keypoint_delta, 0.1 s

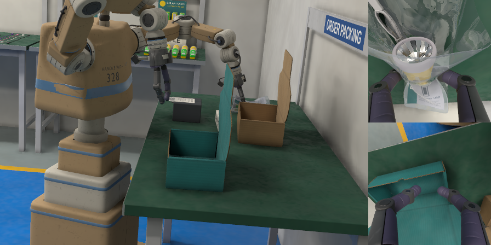R -31 371 1666, 20 98 -6, 29 0 96, 28, tips 0 -23 146, 0 21 146. L 310 543 2402, 37 93 -1, 4 0 100, 32, tips 0 9 145, 0 -39 146. Base. Camera 1347, 2 26 97, 100 -8 0

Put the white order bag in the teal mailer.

R500500500499500495501500504i500500500 L500500500499499486500499515t500479489i500537489 B500500500
